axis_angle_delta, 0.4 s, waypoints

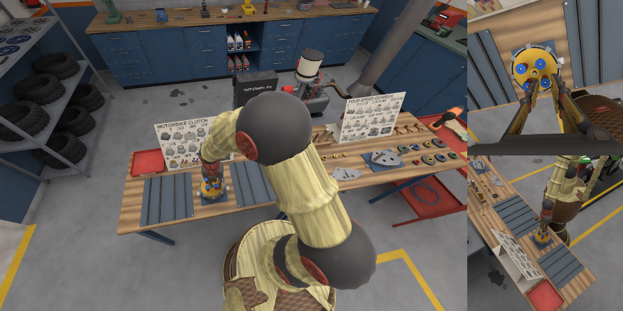R 419 196 121, 0 0 -100, -20 -98 0, 27. Base. Camera 46 180 926, 55 -11 -83, -20 -98 0

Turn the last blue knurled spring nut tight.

position: 0.0 0.0 0.0; rotation: -0.36 -0.93 0.08 0.4; gripper: 1.2
